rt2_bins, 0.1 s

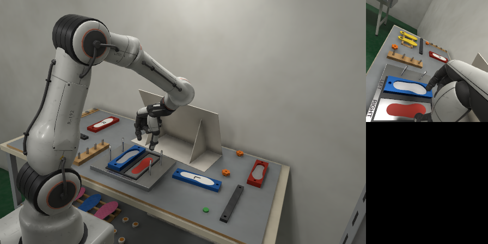R 542 15 146, -2 5 -100, 40 92 3, 41, tips 21 23 177, 21 110 178, 9 62 106, -14 57 93, -31 57 83. Base. Camera -344 -496 683, 85 34 -39, 42 -90 11

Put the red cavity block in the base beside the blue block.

0 129 117 129 129 129 114 178 128 128 128 128 128 128 128 128 128 128 128 128 129 127 129 128 128 128
